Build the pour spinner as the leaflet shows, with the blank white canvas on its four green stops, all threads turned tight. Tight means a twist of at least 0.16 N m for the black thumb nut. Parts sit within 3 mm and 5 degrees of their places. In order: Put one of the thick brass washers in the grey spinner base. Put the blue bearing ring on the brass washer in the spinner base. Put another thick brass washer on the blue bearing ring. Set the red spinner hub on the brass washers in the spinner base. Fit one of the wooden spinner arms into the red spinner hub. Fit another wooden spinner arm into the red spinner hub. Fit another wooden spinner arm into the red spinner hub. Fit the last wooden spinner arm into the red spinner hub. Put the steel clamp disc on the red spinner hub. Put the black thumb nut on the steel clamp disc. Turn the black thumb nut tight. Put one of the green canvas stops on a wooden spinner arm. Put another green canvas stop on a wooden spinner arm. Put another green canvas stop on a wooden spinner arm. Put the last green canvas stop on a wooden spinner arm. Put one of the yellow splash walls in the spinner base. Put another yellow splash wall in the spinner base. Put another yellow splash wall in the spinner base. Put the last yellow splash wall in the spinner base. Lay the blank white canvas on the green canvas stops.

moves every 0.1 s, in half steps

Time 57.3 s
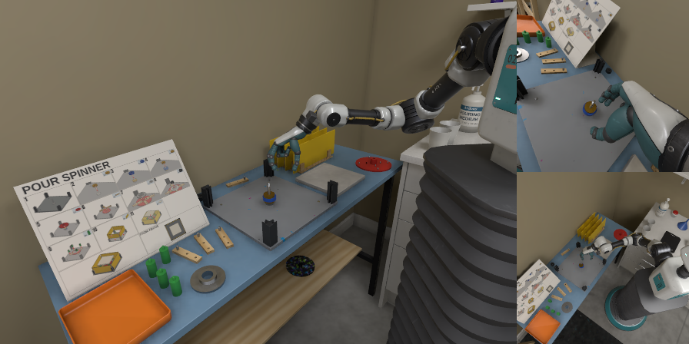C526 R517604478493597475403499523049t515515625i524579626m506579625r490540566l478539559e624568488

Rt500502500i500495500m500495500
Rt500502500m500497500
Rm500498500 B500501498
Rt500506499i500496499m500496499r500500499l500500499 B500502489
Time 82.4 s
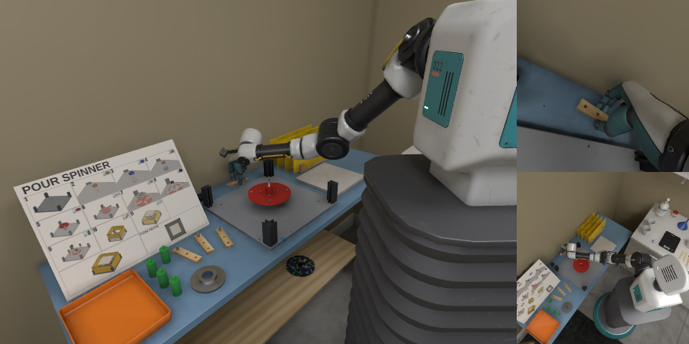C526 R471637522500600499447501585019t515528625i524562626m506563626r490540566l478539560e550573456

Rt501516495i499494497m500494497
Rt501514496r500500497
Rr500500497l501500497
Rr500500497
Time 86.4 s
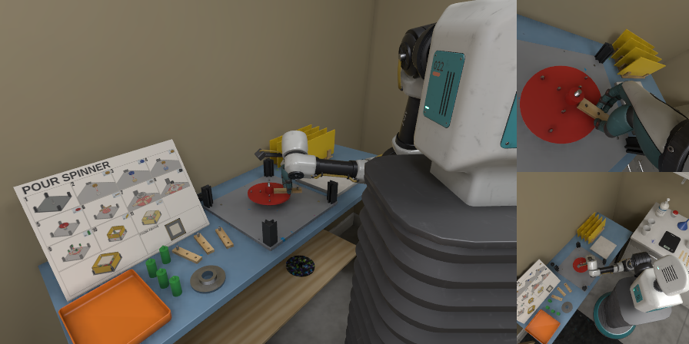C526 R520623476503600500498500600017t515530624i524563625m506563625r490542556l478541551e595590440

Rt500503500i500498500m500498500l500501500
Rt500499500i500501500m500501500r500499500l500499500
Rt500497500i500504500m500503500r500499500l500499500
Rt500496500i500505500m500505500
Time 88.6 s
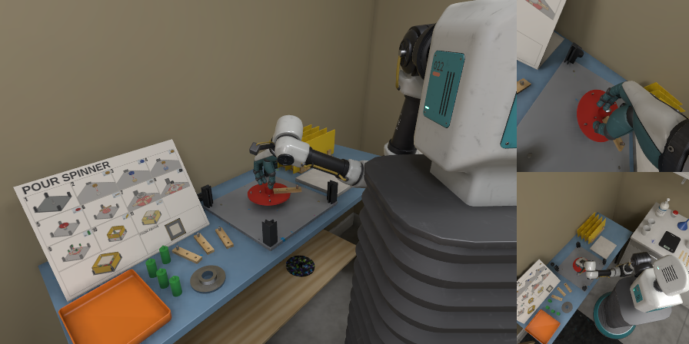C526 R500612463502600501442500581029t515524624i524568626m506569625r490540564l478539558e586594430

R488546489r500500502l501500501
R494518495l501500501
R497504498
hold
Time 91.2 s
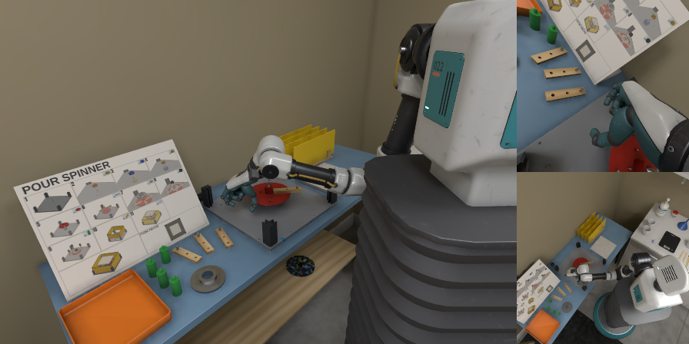C526 R478624448500600501404500527030t516512616i517571608m506544575r490540566l479539559e577594425

R456514468500462500500t500510487
R455514467500462500500t501509494i500499500
R455514467499462502500t500503500i500498500
R454514469499460502500t500501500i501496499m500500498r500500499l500500499
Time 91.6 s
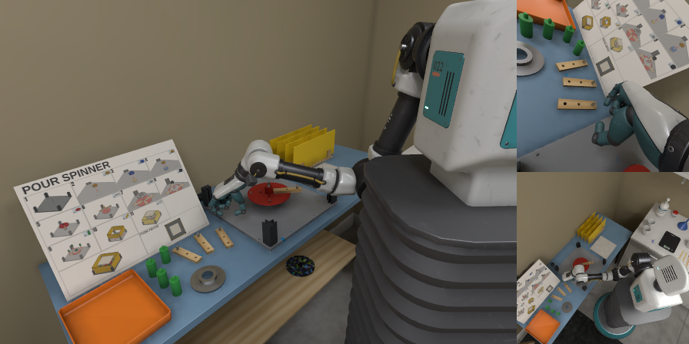C526 R469627442500600501400500499021t516521607i517569608m506544575r490540566l479539559e570593424

R454514469500460500500t500502499i500500499m500500499r499500500l500500501
R454514469500462500500t501503499i500501500
R455514467498462499500t501502499i500501500l500500501
R455514467498462499500t500503499i500497499m500500499r500500498l500500499
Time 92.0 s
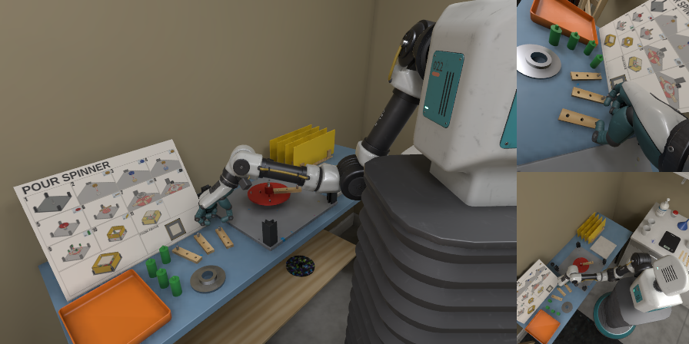C526 R460630435500600501404500471019t517523606i517569607m506544574r489540566l479539560e559590424

R455514470499462502500t500502500i500501500m500500501r501500500l500499500
R457514471499462502500i500501501
R461512472500466500500l501500500
R464510474500470500500
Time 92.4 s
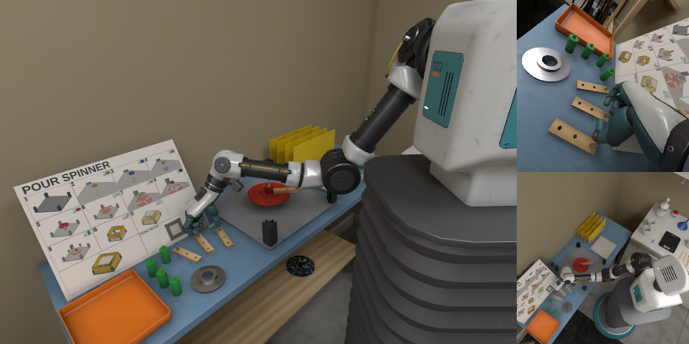C526 R452633430500600500415500447017t517525606i517569608m506544574r490540566l479539560e548584424

R477506484500482500500
hold
hold
hold
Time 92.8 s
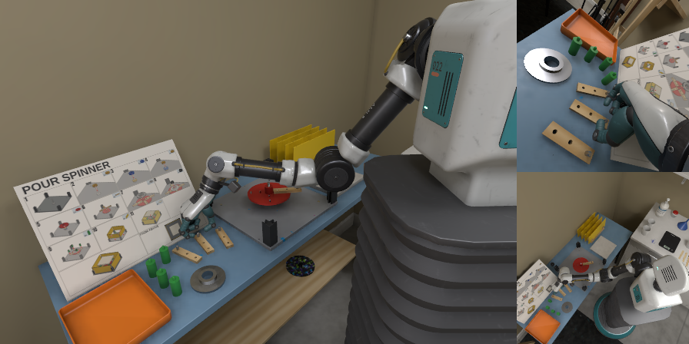C526 R450633429500600500418500442017t517525606i517569608m506544574r490540566l479539559e544582424

R498502499500500500500
R497502498
R498512499
R502530501
R503542502
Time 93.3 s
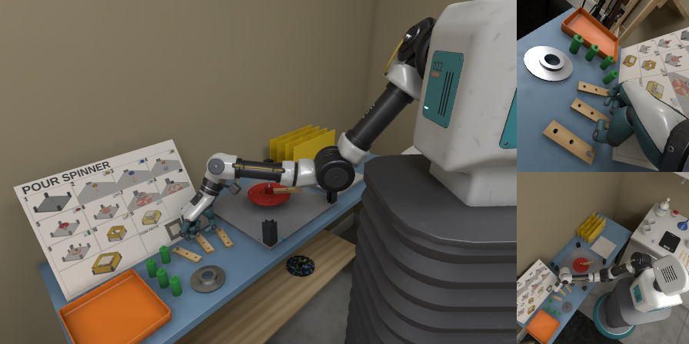C526 R450636429500600500418500442017t517525606i517569608m506544574r490540566l479539559e544582424

R499540502
R498526499
R498512499
hold
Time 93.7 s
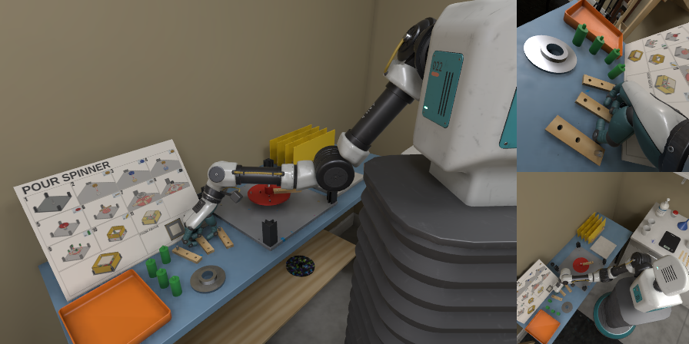C526 R450641429500600500418500442017t517525606i517569608m506544574r490540566l479539559e543582424

hold
Rt501505500i501495500
hold
Ri500495500
R498502496i500495500
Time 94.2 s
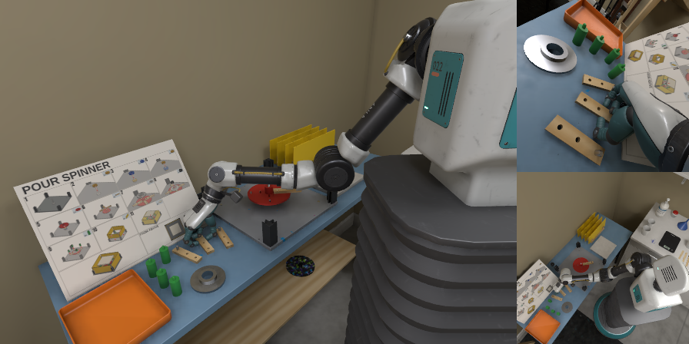C526 R450641429500600500418500442010t518529607i518565608m506544574r490540566l479539559e543582424

Rt500501500i500495500
Rt499498499i500498499m500500499
R498502499t500502498i501497497m500500497r500500498l500500498
Rt500505497i501495496r500500497
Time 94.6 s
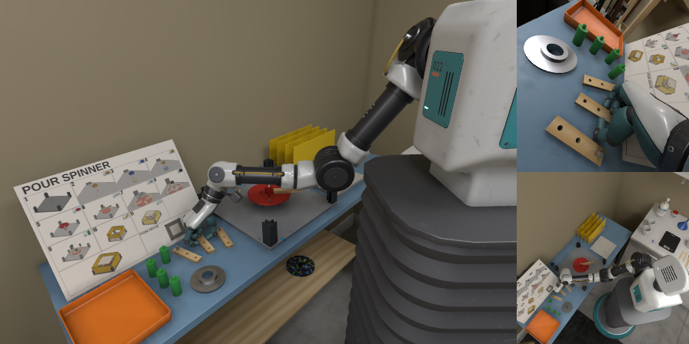C526 R450641429500600500418500442010t517528606i518562608m506544573r490540566l479539559e543582424

Rm500500497l500500497
Rt501506498i501493498m500500497r500500497
Rm500500497r500500497l501501498
Rm500500497l501501498
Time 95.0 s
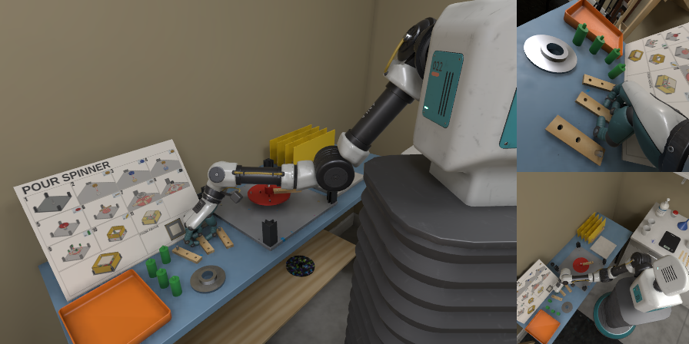C526 R450642429500600500418500442008t518530606i518563608m506544569r491540562l479539556e543582424

Rm500500497r499500497l500501498
hold
Rm500500497r500500497l500500498
hold
R498504499m500500497r500501498l500501498
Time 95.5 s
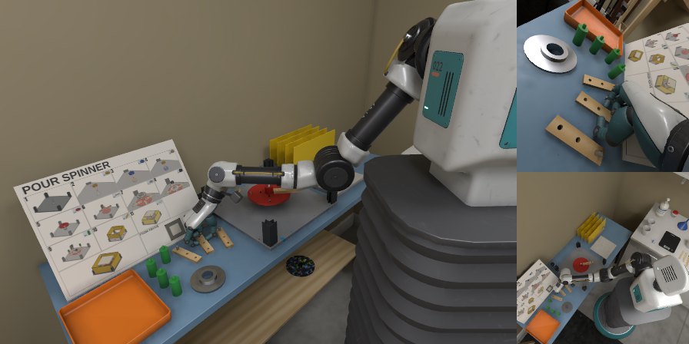C526 R450641429500600500418500442008t518530606i518563608m506544566r490540559l479540553e543582424

hold
hold
R498490499t499505497m500501499r500501499l500501499
R500476500500498497500
R506460512500492500500
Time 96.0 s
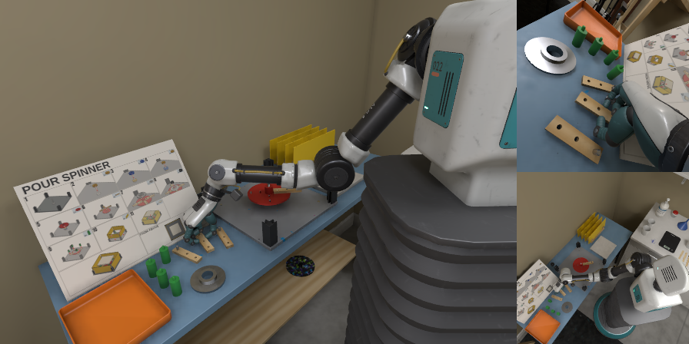C526 R451640429500600500418500442008t518530606i518563608m506544563r490541557l478542551e544582424

R517452527500482500500i501492496r499501499
R531456542500472500500
R537466554498466499500
R541476559498464499500
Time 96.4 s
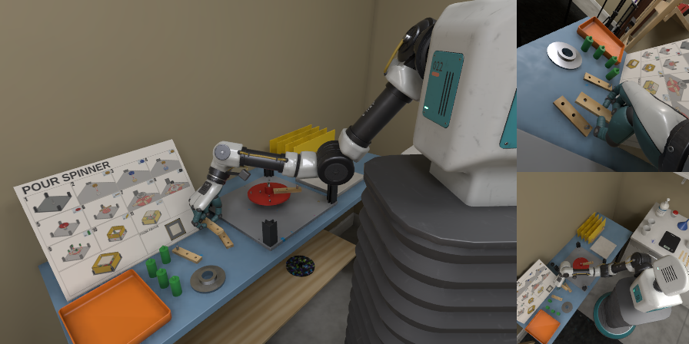C526 R457630438500600500430500428009t518530606i518563608m506545563r490542556l478542551e546582434

R541480559500464500500
R541480559501464498500
R542480561500462497500
R541480559498462499500
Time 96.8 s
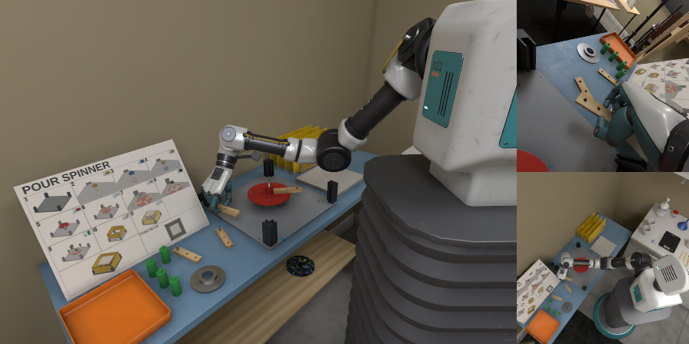C526 R466626452500600500452500412009t518530606i518563608m506545563r489542556l478542551e549578447

R542482558500464500500
R541482559501464498500
R542482558500464497500
R540484557498464499500
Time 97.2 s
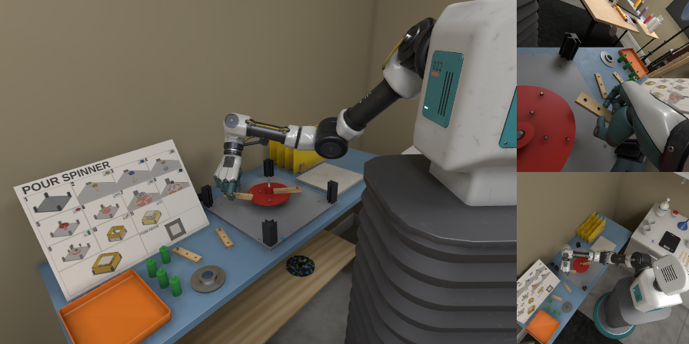C526 R475622464500600500477500403009t518530606i518563608m506545563r489542556l478542551e549572457

R540492557500464500500
R535508548501470498500
R526518536501478498500
R513516517501488498500
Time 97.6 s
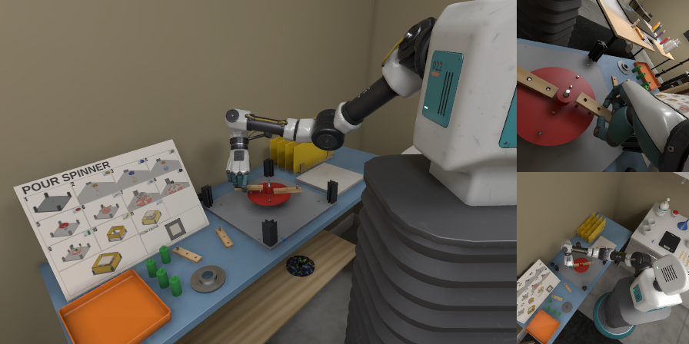C526 R482622474500600500497500400009t518530606i518563608m506545563r489542556l478542551e548568461

hold
R500500497
hold
R500502497
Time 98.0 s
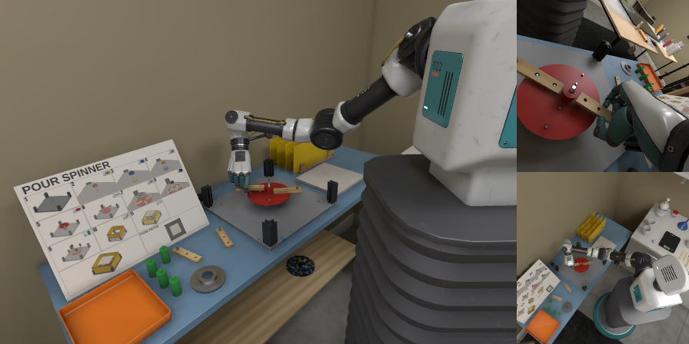C526 R483623476500600500501500400009t518530606i518563608m506545563r489542556l478542551e547567461

R499506492500498500500
R498510489500494500500
R499512492
R499514494
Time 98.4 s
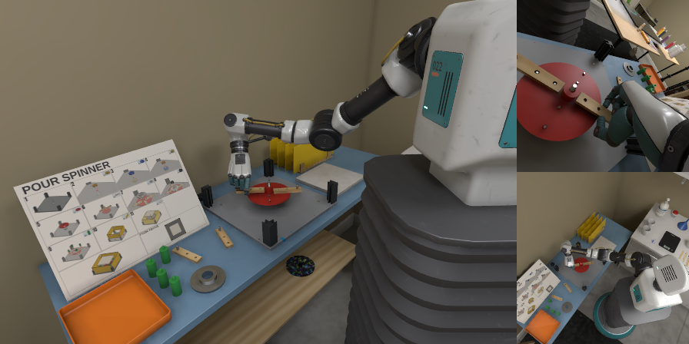C526 R483626475500600500503500400009t518530606i518563608m506545563r489542556l478542551e546568460

R498514496
R500514497
hold
hold
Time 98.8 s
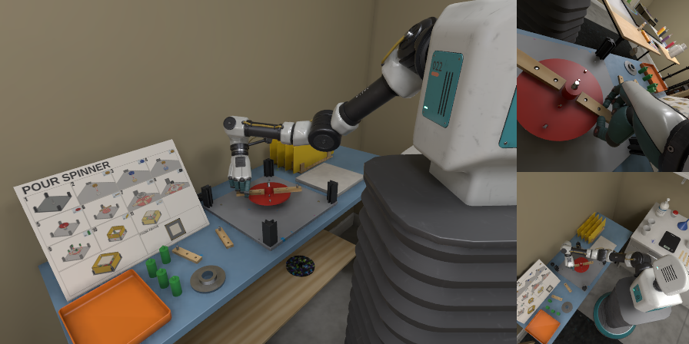C526 R483628475500600500503500400009t518530606i518563608m506545563r489542556l478542551e545568459

hold
hold
hold
R501500496
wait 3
Rt500502499i501496498
Rt500499500i500499500
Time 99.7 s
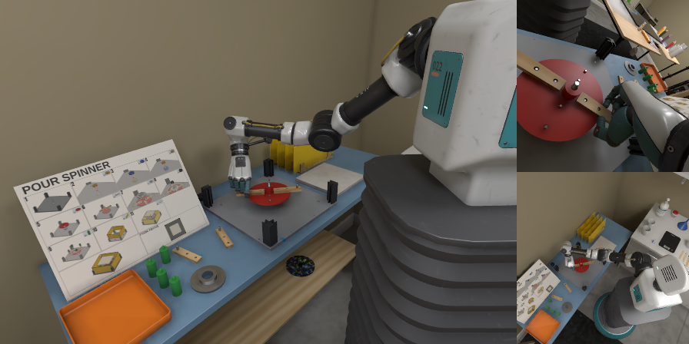C526 R483628475500600500503500400009t518530606i518563608m506545563r489542556l478542551e545568459

Rt500498500i500502500
Rt499495500i499504500
Rt499494501i499507499m500499503r500499502l500499501
Rt499495500i499507500m500499507r501497503l501498505
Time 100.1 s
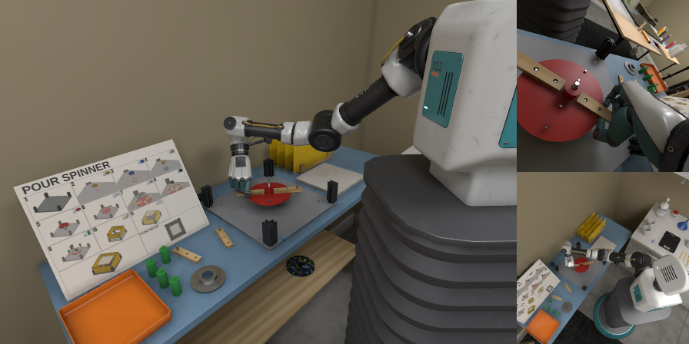C526 R483628475500600500503500400015t517526607i517566608m506545563r490542556l478542551e546568459

Rt500498500i499506500m500498507r500499506l500498503
Rm500499507r500499504l501498505
R499482494m500500505r500500503l500499504
R498452493500502500500t500501500i500501500r500500502l501499504
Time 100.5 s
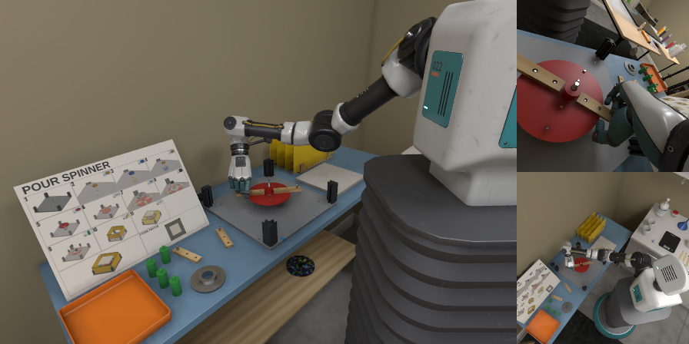C526 R483627475500600500503500400019t517523607i517572608m506543572r490540562l478539557e546568459

R489436485500508500500i500498500m500501502r500500502
R476444468500520500500i500497500r500500502l501500502
R464466451498528499500r500500502
R457490444498532499500r500500502
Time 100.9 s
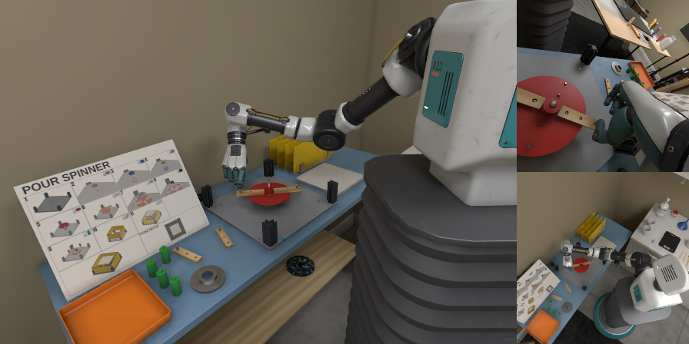C526 R479615469500600500490500400017t517524607i517570608m506544574r490540564l479539559e549569461

R454506441500534500500
R455516440500536500500r500500501
R455518443500536500500
R455520443500536500500
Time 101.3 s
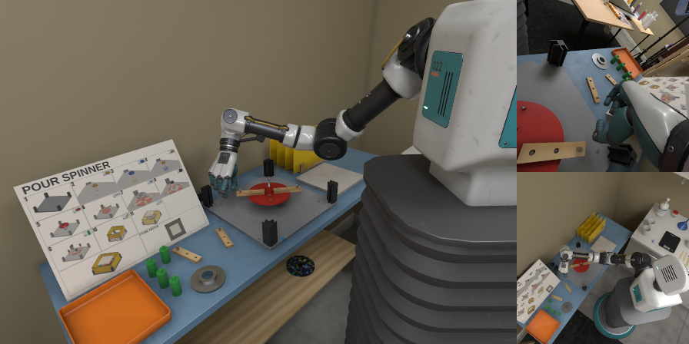C526 R470618458500600500465500406017t517525607i517570608m506544574r490540566l479539560e548574453

R455520443500534500500
R456520441500534500500
R457518444500534500500
R462518450502530501500
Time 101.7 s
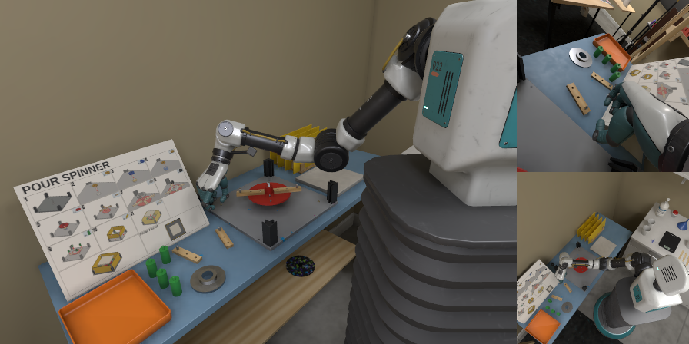C526 R461621446500600499443500418017t517525607i517569608m506544574r490540566l479539560e546578443

R473512466502522501500
R487506483
hold
hold
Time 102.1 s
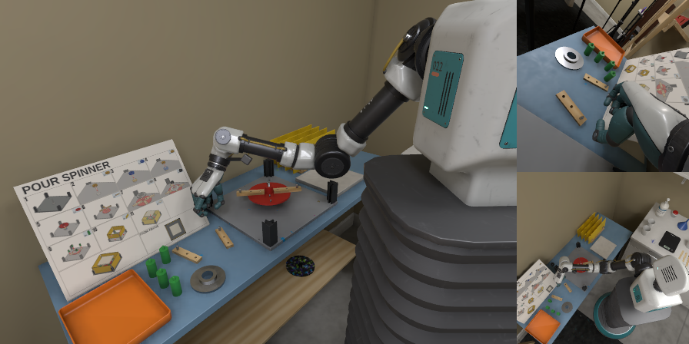C526 R458623442500600500435500424017t517525607i517569608m506544574r490540566l479539560e546580438

hold
hold
R495502496
hold
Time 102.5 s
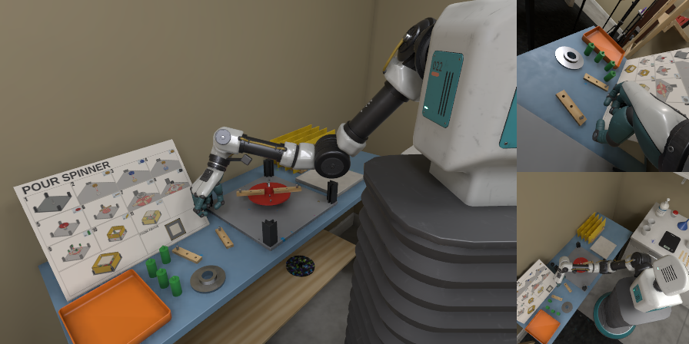C526 R458623442500600500435500424017t517525607i517569608m506544574r490540566l479539560e545580438

hold
hold
B498499500
B491495501
B481489503
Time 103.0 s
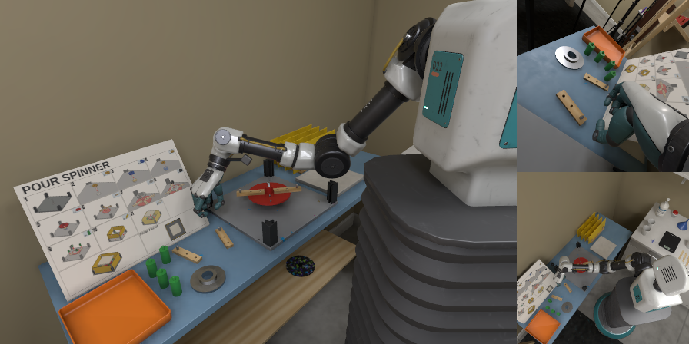C526 R458623442500600500435500424017t517525607i517569608m506544574r490540566l479539560e547580439

B472484504
B466481504
R509496511 B463480504
B465480504
